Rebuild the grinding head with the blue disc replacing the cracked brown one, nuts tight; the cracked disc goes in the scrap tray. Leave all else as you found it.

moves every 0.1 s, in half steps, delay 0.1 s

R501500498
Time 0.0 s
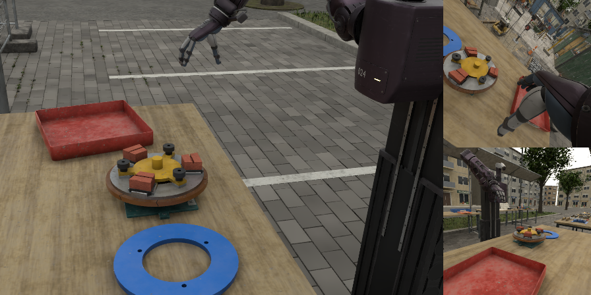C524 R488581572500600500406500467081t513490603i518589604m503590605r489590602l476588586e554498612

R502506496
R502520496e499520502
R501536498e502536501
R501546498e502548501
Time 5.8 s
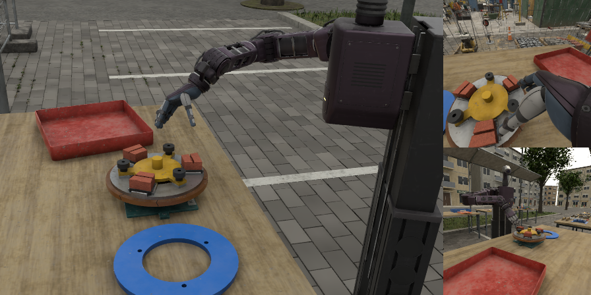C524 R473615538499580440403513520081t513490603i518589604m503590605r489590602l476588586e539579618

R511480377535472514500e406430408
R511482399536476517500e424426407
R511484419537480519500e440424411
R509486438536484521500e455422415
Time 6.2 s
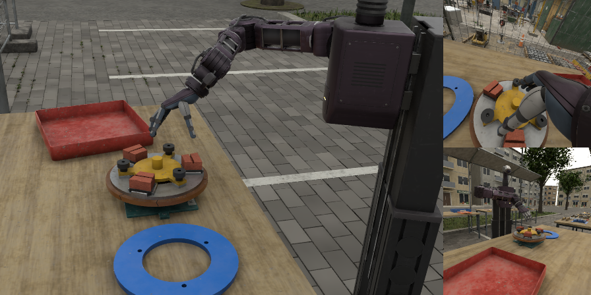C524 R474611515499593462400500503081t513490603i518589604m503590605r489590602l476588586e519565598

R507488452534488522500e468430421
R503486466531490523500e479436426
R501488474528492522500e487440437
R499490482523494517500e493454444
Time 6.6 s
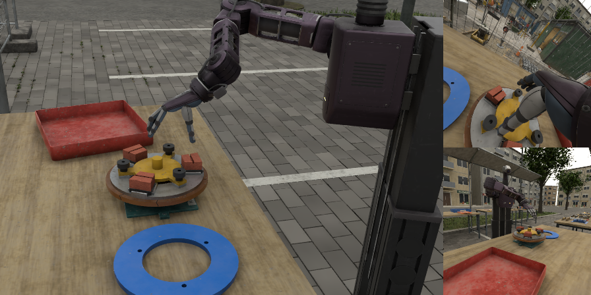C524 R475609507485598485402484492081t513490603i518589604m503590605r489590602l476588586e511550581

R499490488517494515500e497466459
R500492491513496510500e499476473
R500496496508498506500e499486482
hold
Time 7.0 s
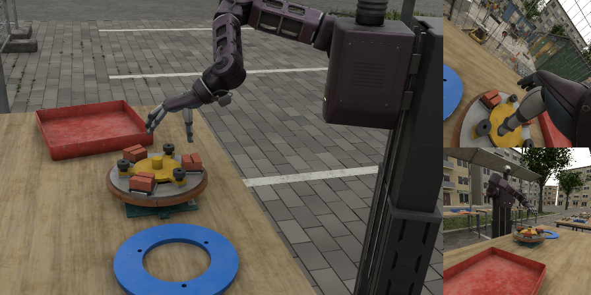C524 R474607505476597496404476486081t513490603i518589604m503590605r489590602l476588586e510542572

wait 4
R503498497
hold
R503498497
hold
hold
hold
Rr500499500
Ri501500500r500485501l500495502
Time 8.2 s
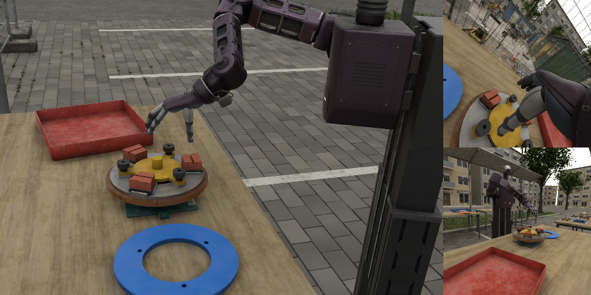C524 R474607505476597496404476486081t513490603i518589604m503590605r489590602l476588586e510541571

Ri502500500m501500500r500459492l503472506
Rm502500500r502447467l506450491
Rr502462457l506452467
Rr502484463l502472461
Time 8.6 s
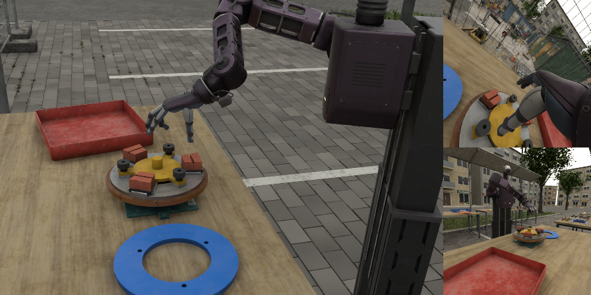C524 R474607505476597496404476486081t513490603i520589604m505590605r490540583l481548586e510541571

Rl501495473
Rr500500494l500501492
R501502498r500500498l501500498
R501512498l501500498
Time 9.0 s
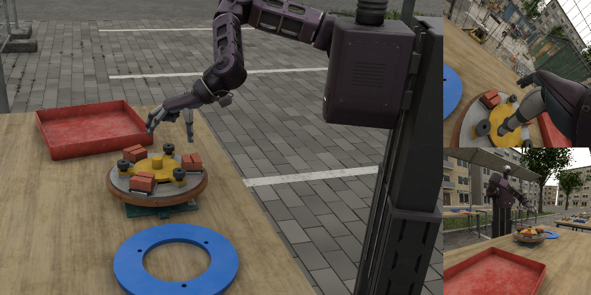C524 R474607505476597496404476486081t513489603i520589604m505590605r492533556l482532552e510541571

R502526496r500500499
R502548496
R501566498e491546487
R501574498e491552485
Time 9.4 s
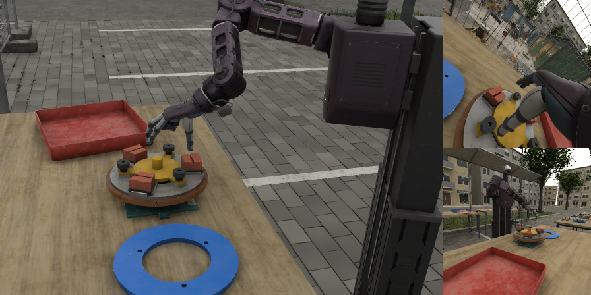C524 R474615504476597496404476486081t513489603i520589604m505590605r492533555l482532550e509546570

R501570498e493552486
R503556499e496544494
R503538499e498530495
R503518499
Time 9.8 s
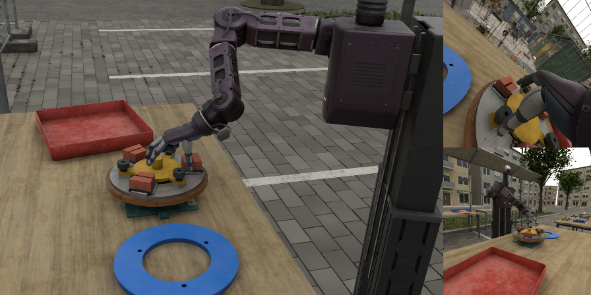C524 R474628504476597496404476486081t513489603i520589604m505590605r492533555l482532550e508556568

hold
hold
hold
R482498511
R464498521499500502500e503506526
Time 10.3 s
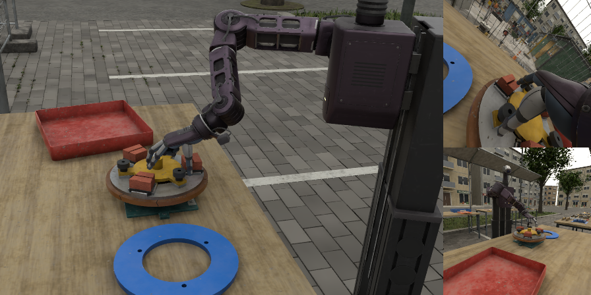C524 R474630504476597496404476486081t513489603i520589604m505590605r492533555l482532550e508558568

R458498516
R461498499
R469498477t501506502e501538498
R482500459t503507503
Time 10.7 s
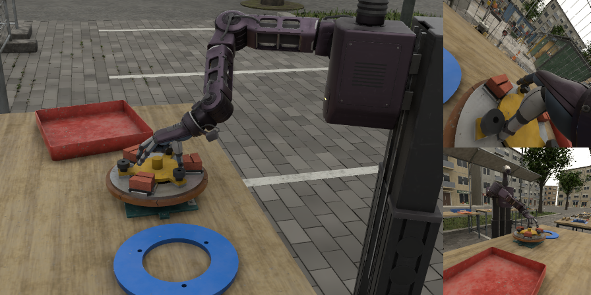C524 R466629508475597496404475486081t510485601i520589604m505590605r492533555l482532550e508559571

R501500454t507506503
R523498455t510503502
R538498469t511498501
R543498493t508494499
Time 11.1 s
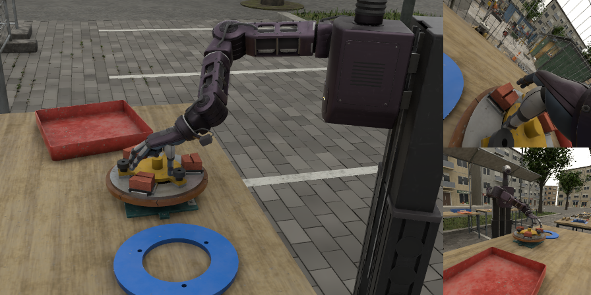C524 R465629500475597496404475486080t510497605i520589604m505590605r492533555l482532550e508564567

R536500517t505491498
R520500533t499494498
R499500539t495495498e504486530
R482500538t492497499e503484526
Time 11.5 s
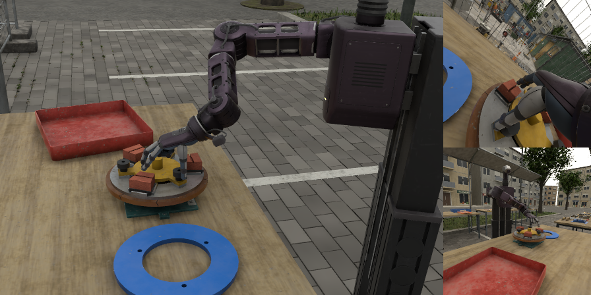C524 R471629502475597496404475486081t521491604i520589604m505590605r492533555l482532550e508565570

R468498522t490500500e502492514
R460498506502500501500t489505502
R465500480t493510503
R479500459t497511504
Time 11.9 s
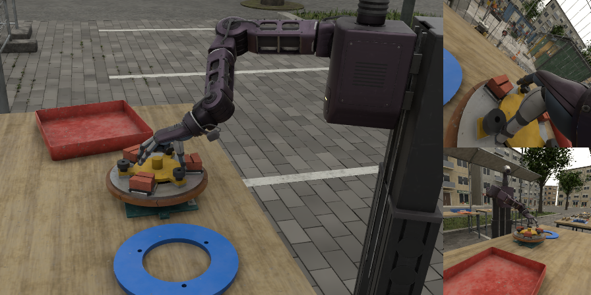C524 R467629508475597496404475486081t511481600i520589604m505590605r492533555l482532550e509563573

R499498453t503510504
R520498456t508506503
R536498470t512501502
R543500489t513494500e499498493
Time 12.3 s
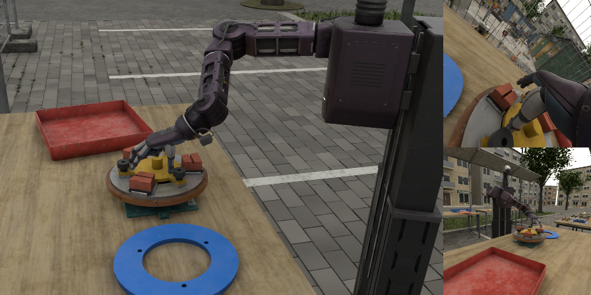C524 R465629501475597497404475486078t503499604i520589604m505590605r492533555l482532550e508564567

R537500515t510488498
R524500533t504484496
R502500543t498486496
R483500541t493488496
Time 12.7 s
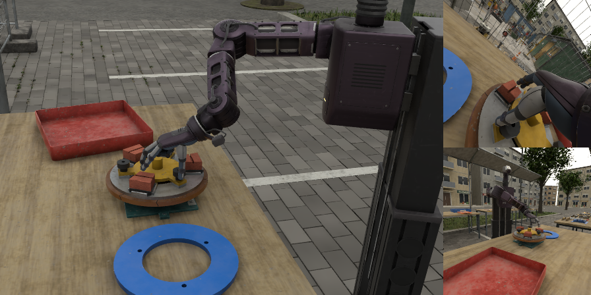C524 R471629502475597496404475486081t523496605i520589604m505590605r492533555l482532550e508564569

R469498525t493495498
R460498506t491501500
R465498480t492507502e496498476
R476500460t497510504e493496462
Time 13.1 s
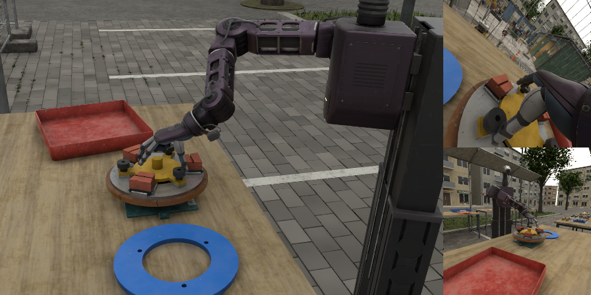C524 R467629508475597496404475486081t515478598i520589604m505590605r492533555l482532550e509564573

R498500451t500513506
R518498451t507512506
R536498466t514509506
R543500483t520503504
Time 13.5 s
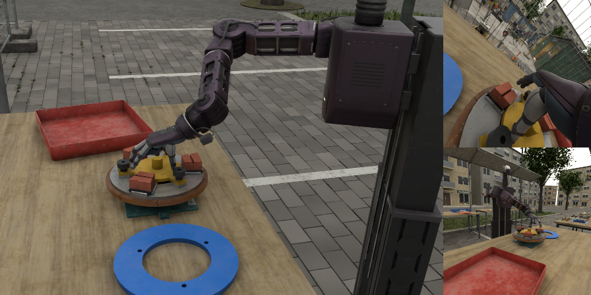C524 R465629502475597497404475485081t493492600i520589604m505590605r492533555l482532550e508563567

R540502505t522492502
R530504525t518480499
R514506537t513471496
R495508540t502466493e504494528
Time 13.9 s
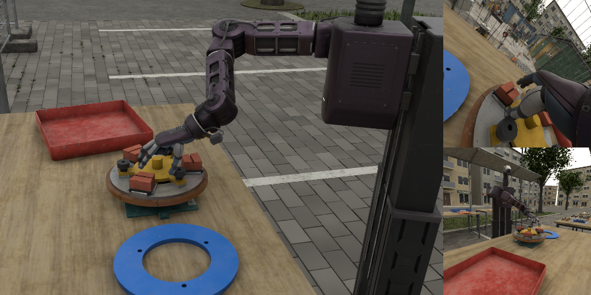C524 R470628502475597496404474485061t517516607i520589604m505590605r492533555l482532550e508563570

R480508528t495461490
R474508512t490461490
R481508489t485465490
R494506471t480471490
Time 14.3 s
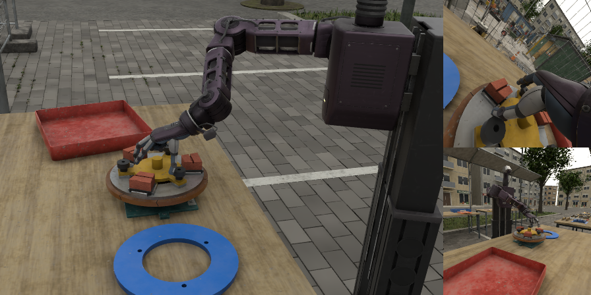C524 R465628506475597496404475487076t534501603i520589604m505590605r492533555l482532550e509562572

R511504461t480476490
R528502464t485479490
R541502479e499500484
R542498500t494486492e500496500
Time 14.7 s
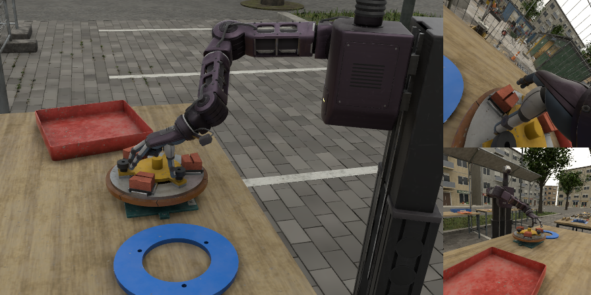C524 R465629499475597496404475487081t519485601i520589604m505590605r492533555l482532550e508564566

R532498521t497498498e502496519
R517500534t500513507e504494530
R498500539t500517509
R483500532t500514508
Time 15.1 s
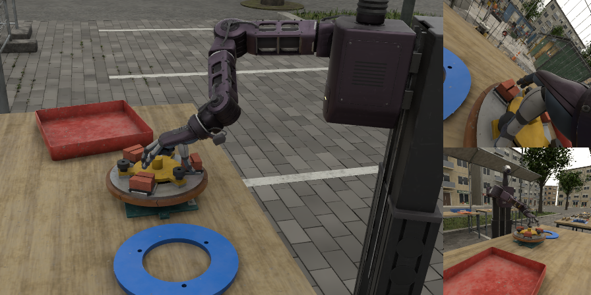C524 R471628503475597496404475486081t512475595i520589604m505590605r492533555l482532550e508563569

R472498518t500509505
R465500499t501509504
R469500477t501509503
R482500459t503509503
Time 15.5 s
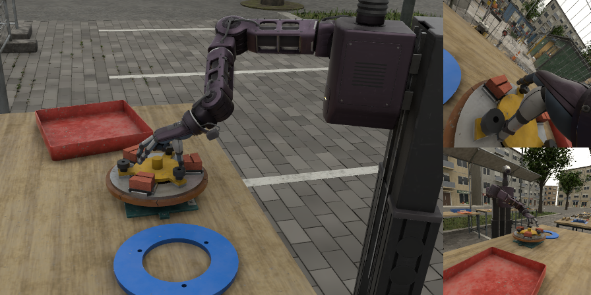C524 R466628508475597496404475486081t510485601i520589604m505590605r492533555l482532550e509563573

R502500453e494502460
R521498455t508502502
R535498472t509497500
R543500493t507493499
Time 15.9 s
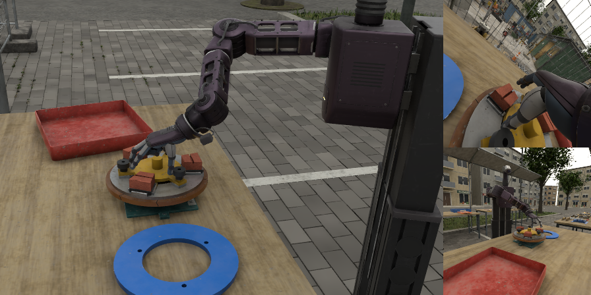C524 R465628500475597497404475486078t510498605i520589604m505590605r492533555l482532550e508563566

R536500517t504490497
R522500534t499490497
R499500539t496492497e505492533
R482500538t492494498e504490528
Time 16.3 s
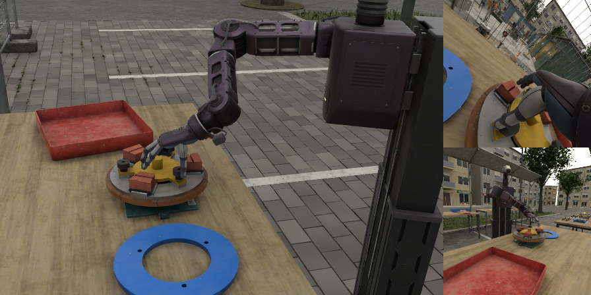C524 R471628502475597496404475486081t522492604i520589604m505590605r492533555l482532550e508564569

R469498523t490499500e502492514
R460498506t490503501e499492497
R465500480t494507502e496500476
R479500459t498508503
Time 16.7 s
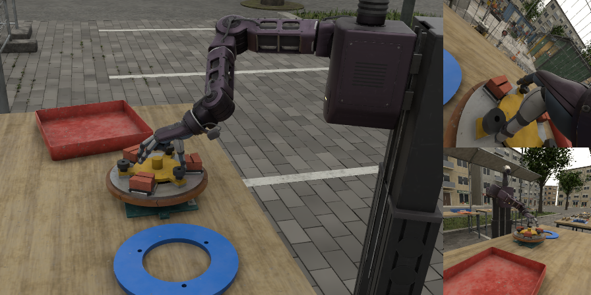C524 R467628508475597496404475486081t512482600i520589604m505590605r492533555l482532550e509562573

R500500452t503507503
R521500455t508505503
R538498465t514500502
R549500481t517493500
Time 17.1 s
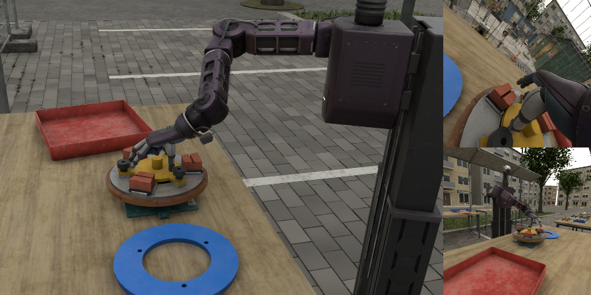C524 R465628501475597497404475486079t500498604i520589604m505590605r492533555l482532550e508563567

R549502514t513485497e501498516
R539500540t506484496e504490535
R520498533t499493498
R508500512t496498500
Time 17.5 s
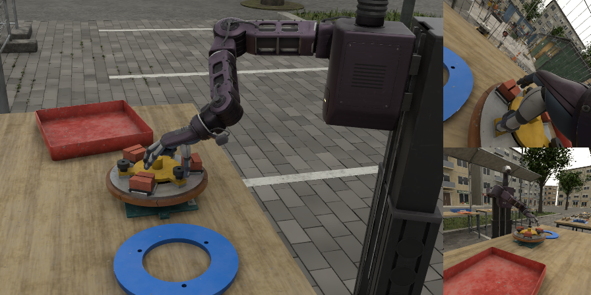C524 R473628503475597496404474486081t518491603i520589604m505590605r492533555l482532550e508562569

Rt495501501
hold
hold
Rt499501500
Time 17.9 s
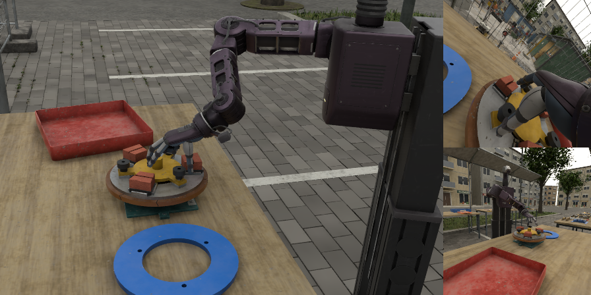C524 R474628504475597496404475486081t514489603i520589604m505590605r492533555l482532550e508562571

R490500507
R472500518
R460500519
R456498508
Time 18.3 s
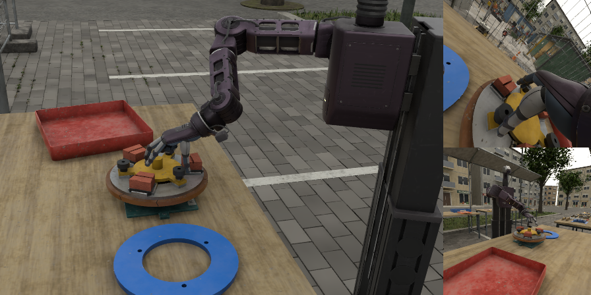C524 R472628506475597496404475486081t513487602i520589604m505590605r492533555l482532550e509562572

R464500488t500505502
R478500468t502504502e495498469
R494498455
R515498454t506500500
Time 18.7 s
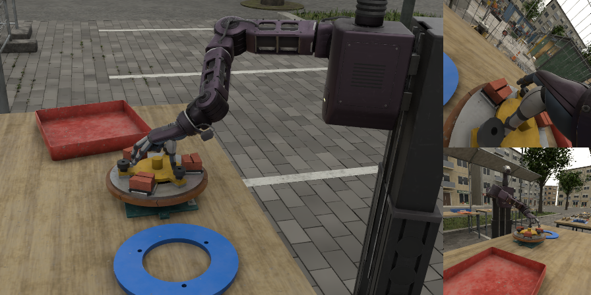C524 R464628505475597496404475486081t508491603i520589604m505590605r492533555l482532550e508562571

R532500464t505496499
R541500482t503494498
R543500507t500494498
R537500535t499497499e504492535
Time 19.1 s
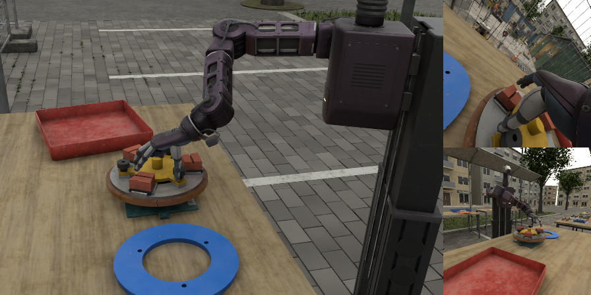C524 R469628498475597496404475486081t515492604i520589604m505590605r492533555l482532550e508563565

R524500540t498499500e505490537
R511500523e502492519
Re500498504
hold
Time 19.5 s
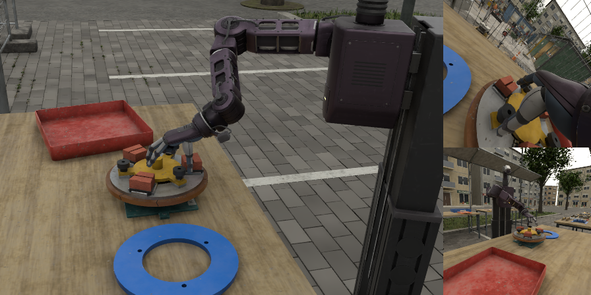C524 R474628505475597496404474486081t513489603i520589604m505590605r492533555l482532550e508562571

hold
hold
R512502499501500487500t500505501i500493501m500494500
R523506497504500478500t500512501i500485501m500488500
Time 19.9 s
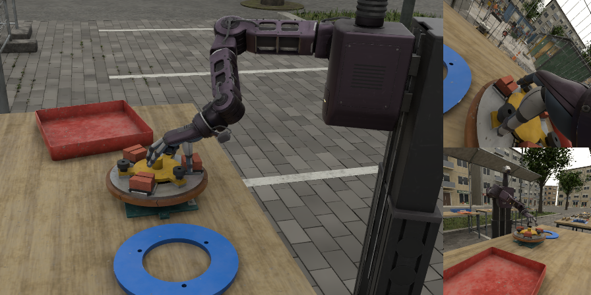C524 R474628504475597496404475486081t513489603i520589604m505590605r492533555l482532550e508562571

R522508499504500473500t500512501m500488500
R516508499504500473500t500513500i500489500m500488500
R511506501504500478500t500512500i500489500m500488500
R507502499503500484500t500512500i500488500m500488500
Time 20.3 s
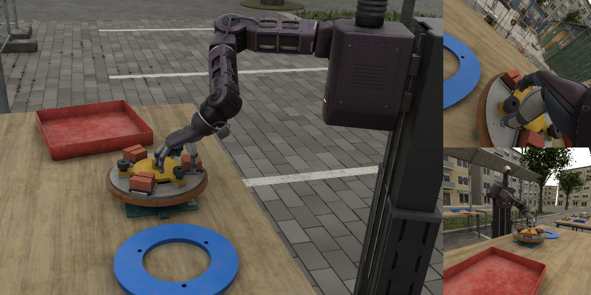C524 R478630505493600499401493486060t513502605i520574605m505576605r492533555l482532550e508560571

R505500498t500513500i500488500m500488500
Rt500511500i500488500m500488500
Rt500510500i500495500m500490500
R501500498500494500500t500503500i500496500m500495500
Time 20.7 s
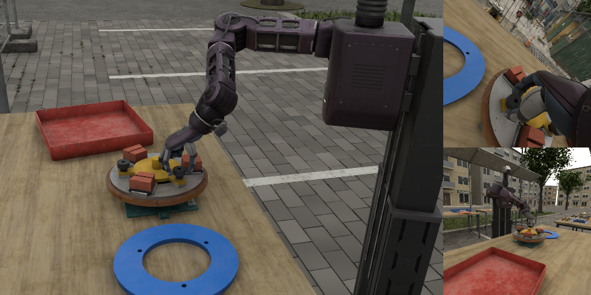C524 R479630505500600500401500486031t513517605i520559606m505561605r492533555l482532550e508560571

R501500498500462500500i500497499m500499499e504486524
R500500500500426500500t500508498i499494498m500497498r500501498l500500498
R502500501500408500500t501512497i499493498m500495498r500500497
R502498501500410500500t501514496m500495498l501500498
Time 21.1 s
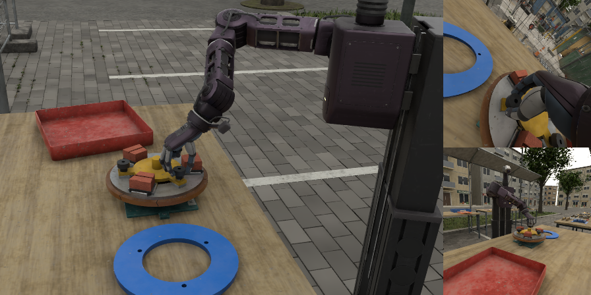C524 R479631505500600500408500460026t513518605i520556605m505558605r492534555l482532550e509557575

R500494500499442502500t501514496i499492498m500494498r500500498l501500498e509506533
R501490498t501515496i499491498m500493498r500500498
R500484500498496499500r500500498l500500498
R501478498t501517495i499489497m500491497r500500498l500500498
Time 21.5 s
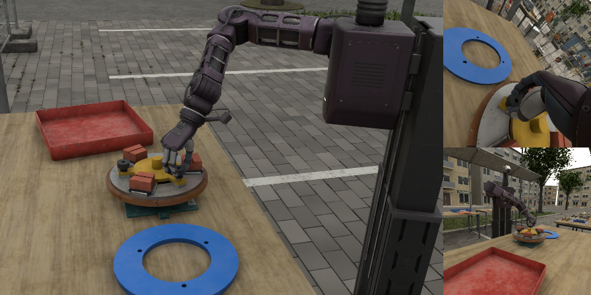C524 R479630505500600500433500426024t513520604i520556605m505557605r492534552l483533547e511557581

R501474498r500500498
R503472497
R503472499t502511497i499493498m499494498r500501498l500501498
R501478498t502513497i498492498m499493498
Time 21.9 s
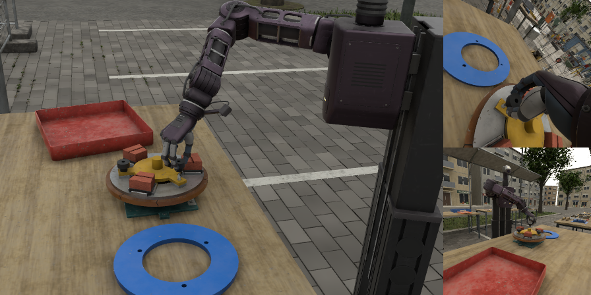C524 R479625505500600499434500425023t512520604i521555605m506557605r492533550l482533545e511553582

R501488498t502515497i498491498m499492498
Rt502518495m500492497r500501499l500501499
Ri499491497
hold
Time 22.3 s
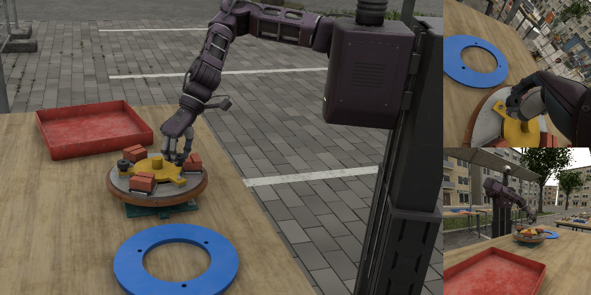C524 R479622505500600500433500425024t513520604i520555606m505556605r492534548l482534544e511551582

R504498500r499501499l500501499
R509498515
R515498535
R524498562
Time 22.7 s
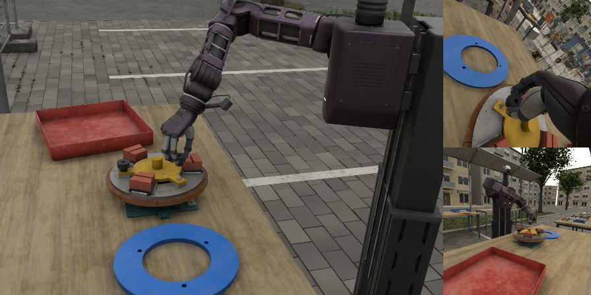C524 R480622506500600500433500425023t513520604i521555605m506557605r491536547l482535543e512551583

R532498583e536488574
R537500596
R538500599
R537500601
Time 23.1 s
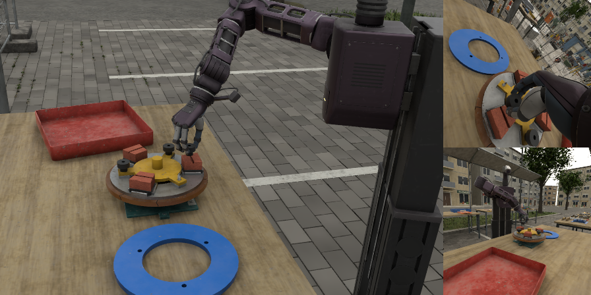C524 R485622523500600499433499425023t513520604i521555605m506557605r491536547l482535542e519549598

R537498601
R538498599
R538500599e587508573
R535504600t503517495i498490497e598526574
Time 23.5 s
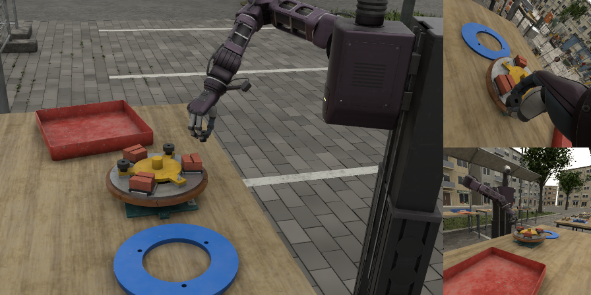C524 R493622544500600499433499425023t513520604i521555605m506557605r491536547l482535542e534548616

R535512596e600542564
R531538580e579548543
R522568561
R511592534
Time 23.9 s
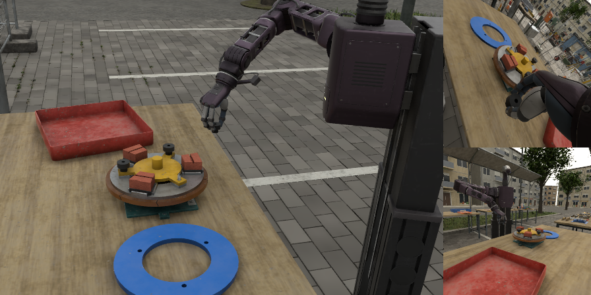C524 R500626565500600499433499425023t514520604i520555605m506556605r491536547l482535542e554555629

R504600511
R501594498
R502574496
R502548496
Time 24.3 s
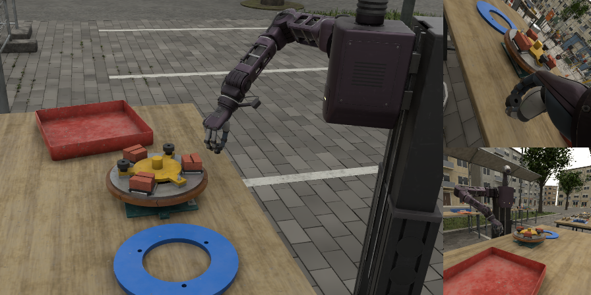C524 R502646569500600499434500425023t514520604i520555605m506556605r491536547l482535542e553565629

R501528498
R501512498
hold
hold
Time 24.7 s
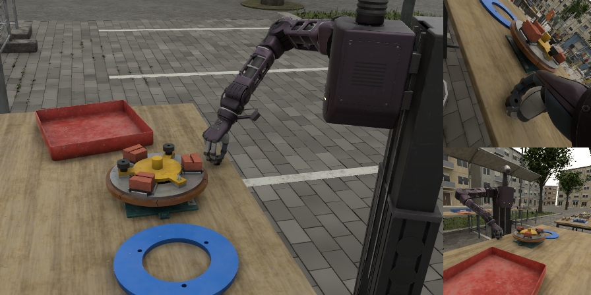C524 R502653569500600499433500425023t514520604i520555605m506556605r491536547l482535542e552570627

hold
hold
R499498497
hold
hold
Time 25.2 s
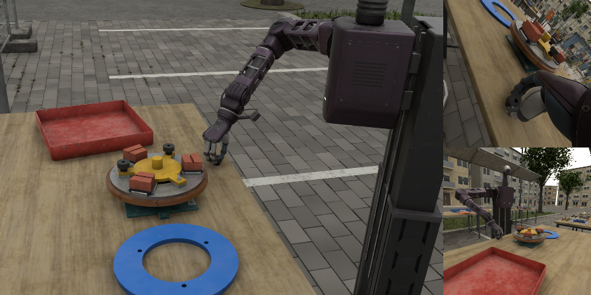C524 R502653569500600500433500425023t514520604i520555605m506556605r491536547l482535542e552570627

hold
Rt501509498i499495499m500496499
Rt501500500i500499500m500499500
Rt500498500i500502500m500502500
Rt500496500i500504500m500504500
R501500498t499491500i500513500m500512500r500500501l500500501
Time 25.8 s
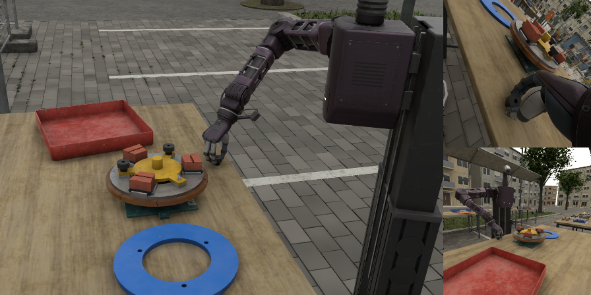C524 R502653569500600500433500425027t514517604i520556606m506557605r491536547l482535542e552570627

Rt499478500i500524500m500522500r501497503l501498504
Rt499474499i499526499m500528500r500499505l500499503
Ri499518499r500499503l501498505
Ri500509499r500500502
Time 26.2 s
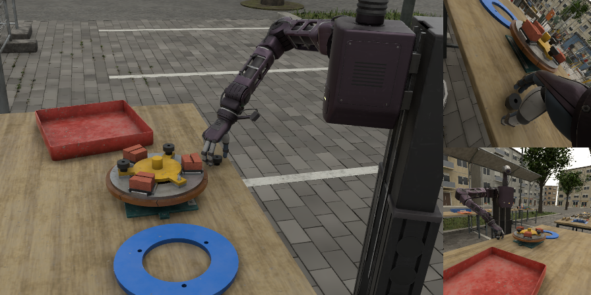C524 R502653569500600500433500425068t513498605i520579606m506578606r492534550l482534545e552570627

Rt500498499i500505499r500500502l501499503
hold
Rr500500502l500500501
Rr500500502l500500501
hold
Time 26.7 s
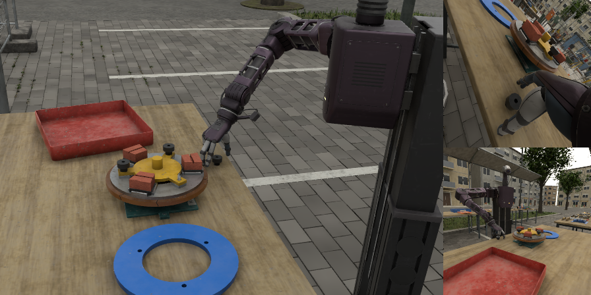C524 R502653569500600500433500425081t513490603i520589604m506589605r492534554l482533549e552570627

Rr500500502
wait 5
R501488498
R501470498
R501446498
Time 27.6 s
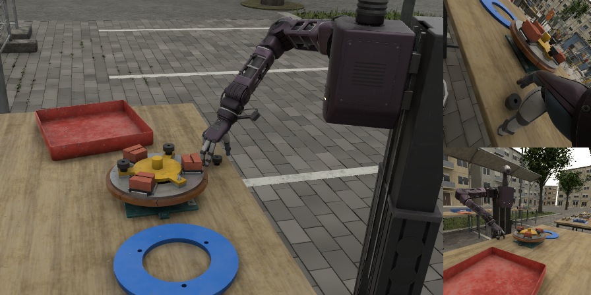C524 R502653569500600500433500425081t513490603i520589604m506589605r492534556l482533550e552570628

R501418498
R495402491
R484396482499500502500
R464416464496500505500
